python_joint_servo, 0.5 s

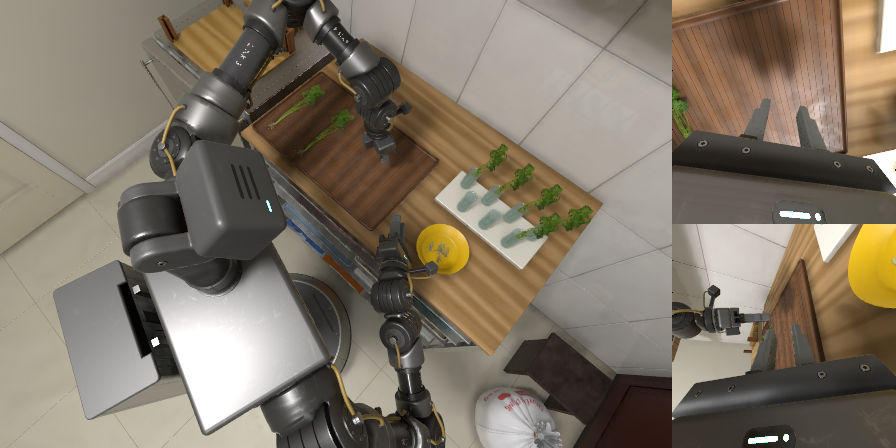R joints 22 27 -59 133 -4 -49 -83, 438 18 113, 63 72 -28, 22 -51 -83, 22. L joints 111 31 -125 114 -57 -4 -20, 524 228 95, 20 -4 -98, -17 -99 1, 38. Torso joints 741. Base. Camera 138 -173 919, 18 31 -93, 87 -50 0
right.servo_j([0.393, 0.474, -1.024, 2.317, -0.069, -0.856, -1.456])
right.gripper.move(0.022)
left.servo_j([1.938, 0.542, -2.174, 1.994, -1.001, -0.064, -0.348])
left.gripper.move(0.038)
torso.move(0.741)
base.move(0.000, 0.000, 0.000)

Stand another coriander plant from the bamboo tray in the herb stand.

right.servo_j([0.292, 0.365, -1.037, 2.201, 0.041, -0.581, -1.331])
left.servo_j([1.911, 0.741, -2.228, 1.795, -1.185, 0.302, -0.484])
